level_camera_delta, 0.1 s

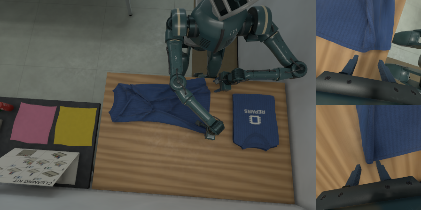R 290 1173 95, 0 100 -1, 19 1 98, 44. L 360 1164 384, -30 95 2, -3 -3 100, 58. Base. Camera 2018, -1 98 22, 100 1 0

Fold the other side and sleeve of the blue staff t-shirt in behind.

R500500500 L490511514502497512503 B500500500
